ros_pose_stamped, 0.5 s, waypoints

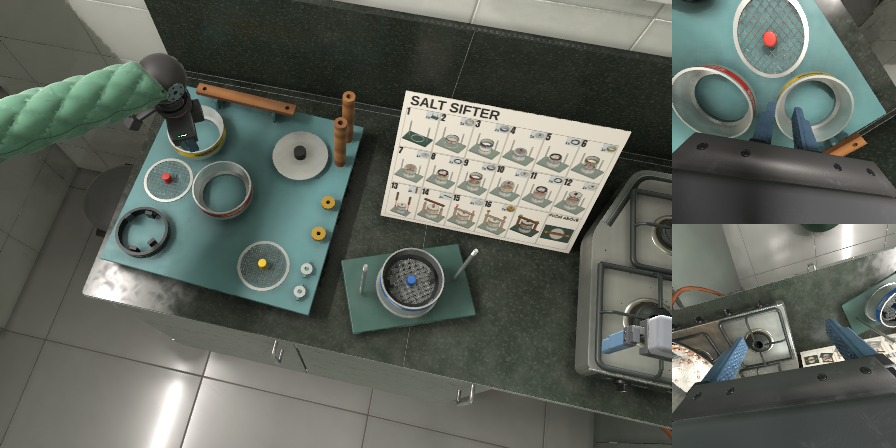R 548 -423 304, 0 0 -100, 0 100 0, 110. L 830 442 119, 0 0 -100, 87 50 0, 24. Camera 333 3 1088, 37 9 -93, 24 -97 0
right_pose: {position: {x: 0.5478, y: -0.4232, z: 0.3044}, orientation: {x: 0.000, y: -1.000, z: 0.000, w: 0.001}}
right_gripper: {position: 0.1100}
left_pose: {position: {x: 0.8302, y: 0.4419, z: 0.1194}, orientation: {x: 0.500, y: 0.866, z: -0.001, w: 0.000}}
left_gripper: {position: 0.0240}

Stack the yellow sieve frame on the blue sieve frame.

right_pose: {position: {x: 0.5480, y: -0.4232, z: 0.3042}, orientation: {x: 0.000, y: -1.000, z: 0.000, w: 0.001}}
left_pose: {position: {x: 0.8224, y: 0.4408, z: 0.0886}, orientation: {x: 0.586, y: 0.810, z: -0.001, w: -0.001}}
